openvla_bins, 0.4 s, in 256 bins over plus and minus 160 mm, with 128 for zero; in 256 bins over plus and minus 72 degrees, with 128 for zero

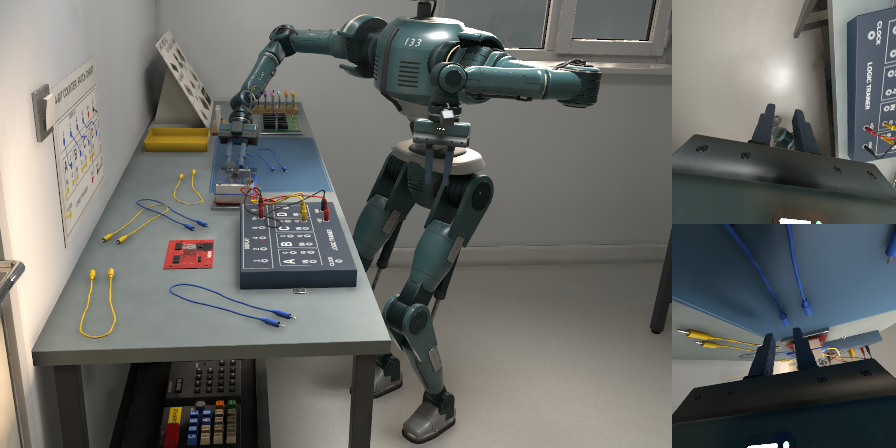R -290 -175 2043, -6 91 -41, 100 4 -5, 26. L 212 -94 1488, -8 97 22, -95 -13 27, 26. Base. Camera 628, 4 -93 -36

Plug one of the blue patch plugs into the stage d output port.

128 133 126 128 126 128 60 128 128 128 128 128 128 59 128 128 128
